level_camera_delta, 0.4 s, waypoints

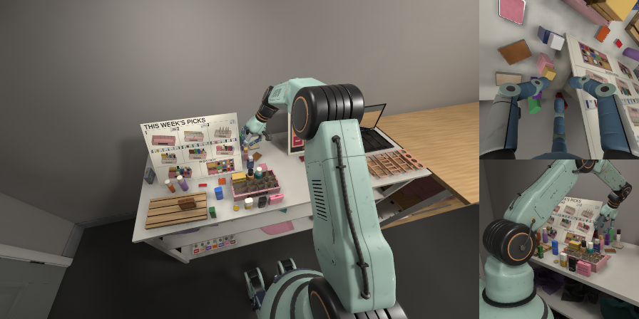R 33 559 579, -40 91 -5, -91 -40 -7, 38, tips 0 -27 146, 23 13 147, -23 14 147. Base. Camera 693, 0 77 64, 100 0 0

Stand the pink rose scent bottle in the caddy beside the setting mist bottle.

R501553503501497501501t500500500i500500500m500500500
